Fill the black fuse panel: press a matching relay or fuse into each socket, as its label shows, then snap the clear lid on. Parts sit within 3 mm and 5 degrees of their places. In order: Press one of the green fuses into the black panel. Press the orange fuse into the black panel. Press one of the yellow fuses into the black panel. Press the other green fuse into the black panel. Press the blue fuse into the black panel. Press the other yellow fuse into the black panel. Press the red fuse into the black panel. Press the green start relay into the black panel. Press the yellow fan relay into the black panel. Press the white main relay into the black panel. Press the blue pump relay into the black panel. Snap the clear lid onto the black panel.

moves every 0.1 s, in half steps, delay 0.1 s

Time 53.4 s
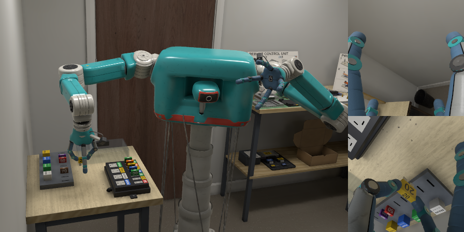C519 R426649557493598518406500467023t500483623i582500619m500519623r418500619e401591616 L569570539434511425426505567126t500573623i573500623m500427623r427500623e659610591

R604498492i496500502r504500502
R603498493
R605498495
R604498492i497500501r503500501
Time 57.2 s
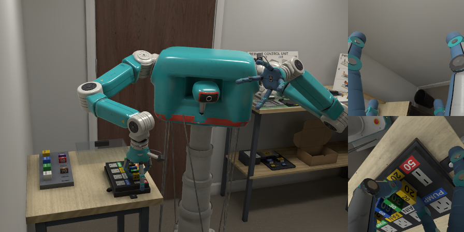C519 R473662554494598517406500466023t500483622i575500622m500519622r424500621e425603596 L569570539434511426426505567126t500573623i573500623m500427623r427500623e659610591

R496494504t500501499m500499499
R493470505t500500499m500500499
R483446509t500497500i501500499m500503500r498500499
R456446522497500500500t500497499
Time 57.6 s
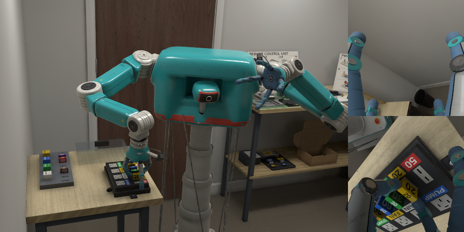C519 R473660555494598517406500466027t500480622i575500622m500521622r424500621e424603596 L569570539434511425426505567126t500573623i573500623m500427623r427500623e659610591

R428460535496500499500t500496501i508500496r491500496
R411478541494500497500t500497501i515500492m500502501r487500493
R407490543494500497500t500497501r489500493e427476572
R407498543496500499500i509500494r489500492e433472574
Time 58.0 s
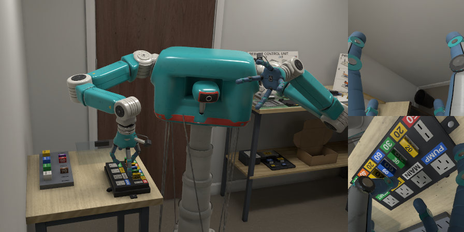C519 R462652559495599515406500466033t500477622i580500619m500524622r419500619e411597605 L569570539434511426426505567126t500573623i573500623m500427623r427500623e659610591

R407498543496500499500i508500494m500501500r492500494e440474578
R407498543494500497500
R407496543494500497500r497500497
R407498543494500497500i502500498
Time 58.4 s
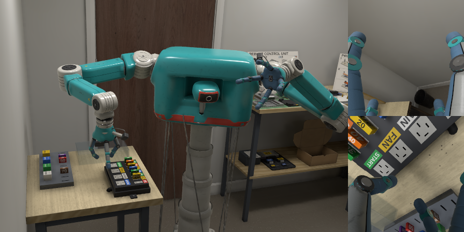C519 R441651568496599510406500466037t500475623i593500611m500525623r406500611e397591622 L569570539434511426426505567126t500573623i573500623m500427623r427500623e659610591

R409498541496500499500
R407498543496500499500r499500499
R407498543494500497500
R407500543494500497500
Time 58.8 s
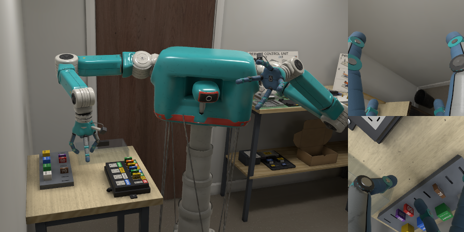C519 R418651578498600506406500466037t500475623i596500609m500526623r404500609e390584640 L569570539434511426426505567126t500573623i573500623m500427623r427500623e659610591

R411504541494500497500
R429514533494500497500
R449522524494500500500
R474516511497500500500
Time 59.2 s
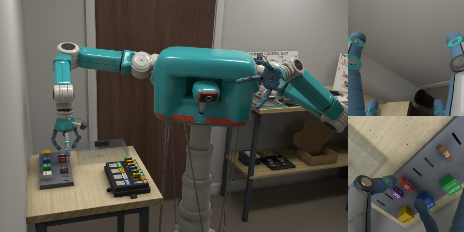C519 R400653586500600501406500466037t500475623i596500608m500526623r404500608e388576653 L569570539434511425426505567126t500573623i573500623m500427623r427500623e659610591

hold
hold
R501498501
R500500503
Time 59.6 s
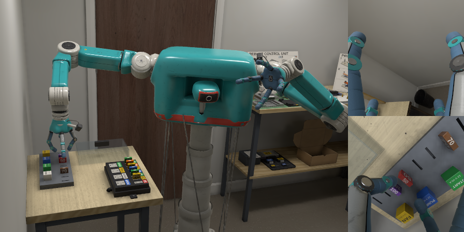C519 R396655587500600500406500466037t500475623i596500608m500526623r404500608e388576654 L569570539434511425426505567126t500573623i573500623m500427623r427500623e659610591

R500512503
R500526503
R499534501
R499534501
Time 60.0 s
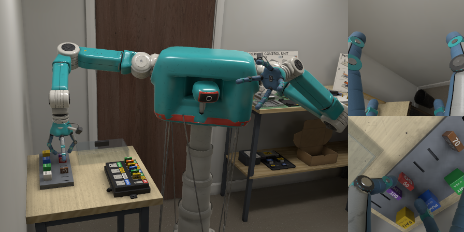C519 R396659588500600500406500466037t500475623i596500608m500526623r404500608e388577654 L569570539434511425426505567126t500573623i573500623m500427623r427500623e659610591

R500526500
R501518501t500504500m500496500
R501508501t500510500m500489500
R499502501t500504499i499500501m500493498r500500501
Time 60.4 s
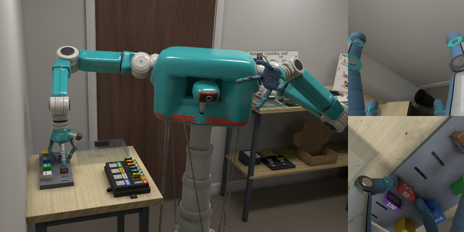C519 R396665588500600500406500466033t500477623i596500608m500524623r404500608e388581653 L569570539434511425426505567126t500573623i573500623m500427623r427500623e659610591

Rt500502500i500500501m500498500
Rt500505498m500493497
Rt500513495i496500503m500484493r504500504
Rt500518491i494500505m500475486r505500504
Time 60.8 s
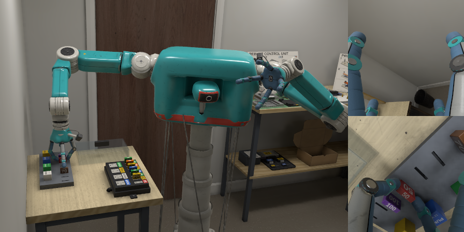C519 R396665588500600500406500466025t500481623i596500609m500520623r404500609e388581653 L569570539434511425426505567126t500573623i573500623m500427623r427500623e659610591

R501492501t500517491i494500505m500474486r505500504
R503468500i495500504r505500504
R507442498500498500500i496500503m500475486r505500504
R528428487i497500502r506500504
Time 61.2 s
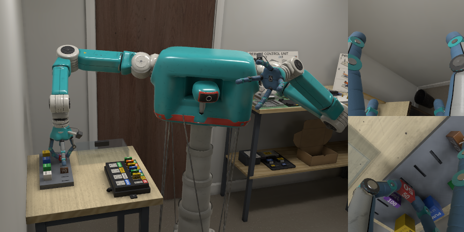C519 R396661587500600500406500466023t500482623i588500616m500519623r410500614e388580653 L569570539434511425426505567126t500573623i573500623m500427623r427500623e659610591

R553432475r506500504
R575454462
R586480456i498500501r505500503e504526447
R591492453
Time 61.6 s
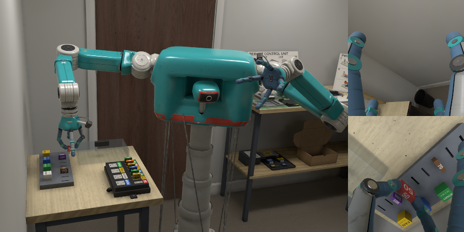C519 R409650581500600500406500465023t500482623i585500617m500519623r416500618e388578650 L569570539434511425426505567126t500573623i573500623m500427623r427500623e659610591

R593496454i497500502
R591498456i497500502r502500501
R593498454
R591498453i499500500r502500501
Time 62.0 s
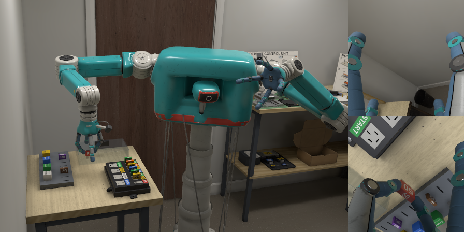C519 R426649572500600500406500465023t500482623i583500619m500519623r419500620e391586635 L569570539434511425425505566126t500573623i573500623m500427623r427500623e659610591

R591498453
R591498453
R593498454i497500501r502500501
R591498456e557514425
